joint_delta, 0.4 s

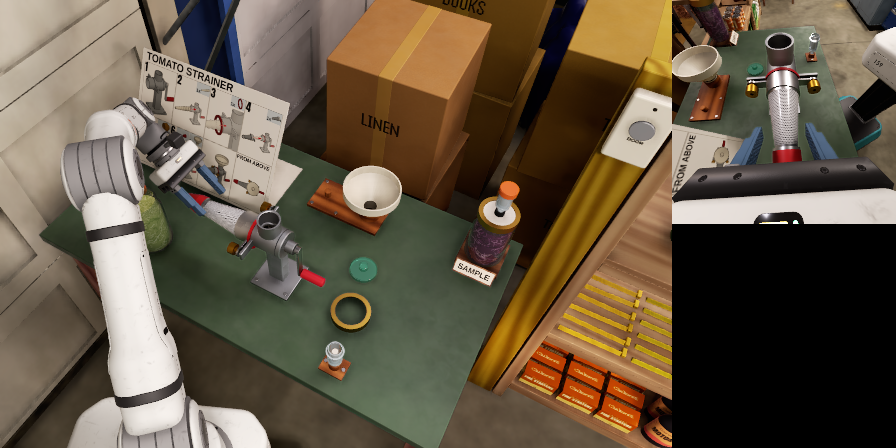R joints -20 43 83 -31 90 -37, 579 66 181, -30 -65 -70, -92 40 2, 60. Torso joints 489. Camera -137 -260 1111, 59 4 -81, 9 -100 2

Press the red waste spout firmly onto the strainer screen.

R497516518501460527500
